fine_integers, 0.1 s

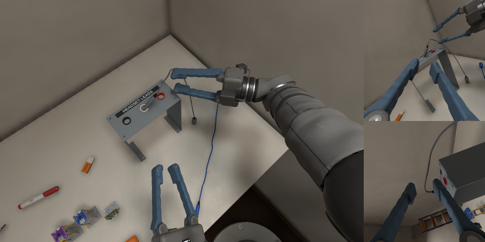R 690 -390 321, 96 24 -14, -18 13 -98, 38. L 604 -169 316, 65 -76 -3, -64 -52 -56, 25. Camera 536 -119 785, 18 -34 -92, -89 -46 0
69004,-38998,32056,-13095,12197,-8500,3751,60429,-16887,31576,15807,-14182,20479,2471

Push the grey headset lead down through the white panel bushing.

69336,-38949,31957,-13098,12207,-8501,3751,60420,-16893,31579,15806,-14184,20476,2471
